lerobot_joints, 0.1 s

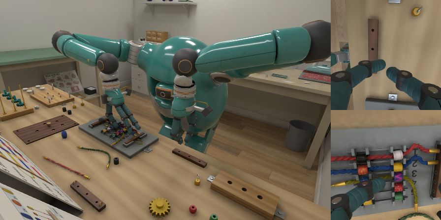R joints 121 56 -82 123 96 -74 4, 399 -36 42, 0 13 -99, 1 99 13, 84, tips 0 -9 143, 12 102 130, -12 82 143. L joints 150 90 -114 131 -68 77 62, 381 243 93, -7 0 -100, 100 0 -7, 48, tips 0 9 145, 12 -9 146, -12 -103 128. Torso joints 356. Base. Camera 851 517 434, -73 -54 -42, -60 80 4
{"right_j1.pos": 121.4, "right_j2.pos": 56.2, "right_j3.pos": -82.3, "right_j4.pos": 123.2, "right_j5.pos": 96.4, "right_j6.pos": -74.0, "right_j7.pos": 3.6, "right_grip.pos": 67, "right_thumb_x.pos": 0.0, "right_thumb_y.pos": -9.3, "right_thumb_z.pos": 143.2, "right_index_x.pos": 11.5, "right_index_y.pos": 102.1, "right_index_z.pos": 129.7, "right_middle_x.pos": -11.5, "right_middle_y.pos": 82.4, "right_middle_z.pos": 142.9, "left_j1.pos": 149.9, "left_j2.pos": 90.3, "left_j3.pos": -114.2, "left_j4.pos": 130.8, "left_j5.pos": -68.5, "left_j6.pos": 77.3, "left_j7.pos": 62.0, "left_grip.pos": 38, "left_thumb_x.pos": 0.0, "left_thumb_y.pos": 9.2, "left_thumb_z.pos": 145.2, "left_index_x.pos": 11.5, "left_index_y.pos": -8.5, "left_index_z.pos": 146.3, "left_middle_x.pos": -11.5, "left_middle_y.pos": -103.4, "left_middle_z.pos": 128.0, "t1.pos": 355.6, "forward.pos": 0.0, "left.pos": 0.0, "turn_left.pos": 0.0}

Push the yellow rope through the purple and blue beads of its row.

{"right_j1.pos": 122.0, "right_j2.pos": 58.9, "right_j3.pos": -80.9, "right_j4.pos": 123.4, "right_j5.pos": 98.7, "right_j6.pos": -75.2, "right_j7.pos": 1.2, "right_grip.pos": 68, "right_thumb_x.pos": 0.0, "right_thumb_y.pos": -9.2, "right_thumb_z.pos": 142.8, "right_index_x.pos": 11.5, "right_index_y.pos": 103.8, "right_index_z.pos": 127.9, "right_middle_x.pos": -11.5, "right_middle_y.pos": 82.3, "right_middle_z.pos": 142.7, "left_j1.pos": 149.9, "left_j2.pos": 90.2, "left_j3.pos": -114.1, "left_j4.pos": 130.8, "left_j5.pos": -68.5, "left_j6.pos": 77.3, "left_j7.pos": 62.1, "left_grip.pos": 38, "left_thumb_x.pos": 0.0, "left_thumb_y.pos": 9.1, "left_thumb_z.pos": 145.2, "left_index_x.pos": 11.5, "left_index_y.pos": -8.4, "left_index_z.pos": 146.3, "left_middle_x.pos": -11.5, "left_middle_y.pos": -103.5, "left_middle_z.pos": 127.9, "t1.pos": 355.7, "forward.pos": 0.0, "left.pos": 0.0, "turn_left.pos": 0.0}
